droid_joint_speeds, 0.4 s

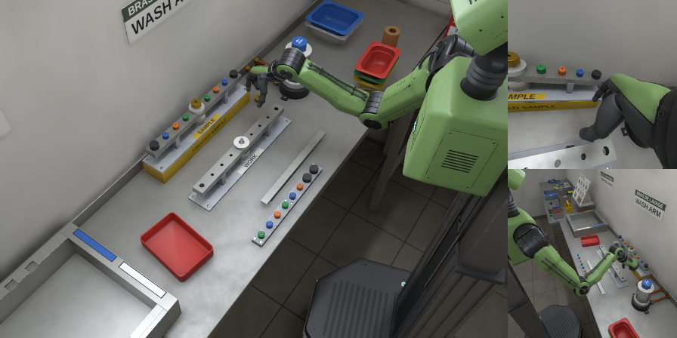R joints 19 18 99 -84 51, 585 -305 107, 17 17 -97, 68 -73 -1, 43, tips 15 7 124, 15 86 125, 6 44 74, -10 40 66. Torso joints 776. Base. Camera 256 791 1183, 18 -59 -79, -95 -30 1

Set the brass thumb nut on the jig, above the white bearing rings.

[0.18, 0.18, -0.51, 0.12, -0.42, 0.55, 0.000, 0.000, 0.000, 0.000, 0.000, 0.000, 0.000, 0.000, 0.000, 0.000, 0.000, 0.000, 0.000, 0.000, 0.000, 0.000]
